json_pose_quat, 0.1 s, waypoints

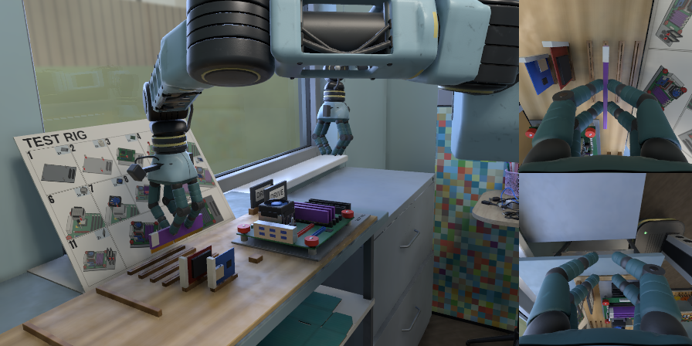R 498 -295 136, 0 13 -99, -100 2 0, 17, tips 19 -17 131, 19 16 132, -19 17 131, -19 -17 131. L 540 274 94, 1 0 -100, 100 0 1, 0, tips 19 8 130, 19 -8 131, -19 -8 131, -19 8 131. Base. Camera -5 783 342, 56 -80 -22, -82 -56 -5
{"right": {"position": [0.498, -0.295, 0.136], "rotation": [0.047, -0.697, 0.714, 0.048], "gripper": 0.017, "thumb": [0.019, -0.017, 0.131], "index": [0.019, 0.016, 0.132], "middle": [-0.019, 0.017, 0.131], "ring": [-0.019, -0.017, 0.131]}, "left": {"position": [0.540, 0.274, 0.094], "rotation": [0.003, 0.706, 0.708, 0.002], "gripper": 0.000, "thumb": [0.019, 0.008, 0.130], "index": [0.019, -0.008, 0.131], "middle": [-0.019, -0.008, 0.131], "ring": [-0.019, 0.008, 0.131]}, "base": [0.000, 0.000, 0.000]}

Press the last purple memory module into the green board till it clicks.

{"right": {"position": [0.499, -0.296, 0.136], "thumb": [0.018, -0.016, 0.131], "index": [0.019, 0.016, 0.131], "middle": [-0.019, 0.019, 0.131]}, "left": {"position": [0.533, 0.256, 0.127], "rotation": [-0.005, 0.738, 0.675, -0.005], "thumb": [0.019, -0.016, 0.115], "index": [0.019, 0.026, 0.105], "middle": [-0.019, 0.026, 0.105], "ring": [-0.019, -0.025, 0.107]}}
